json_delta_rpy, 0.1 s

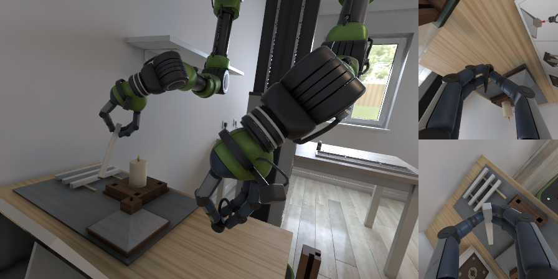R 504 -332 196, -12 -51 -85, -72 63 -28, 7, tips 0 -13 143, 12 11 146, -12 11 146. L 621 58 129, -17 -23 -96, 69 -72 4, 5, tips 0 10 145, 12 -12 148, -12 -11 147. Base. Camera 907 157 314, -88 -42 -20, -45 89 11

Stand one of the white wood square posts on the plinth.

{"right": {"position": {"x": 3.0, "y": 2.0, "z": 4.2}, "rotation": {"roll": -2.8, "pitch": 2.5, "yaw": 2.2}, "grip": 0.00}, "left": {"grip": 0.00}}
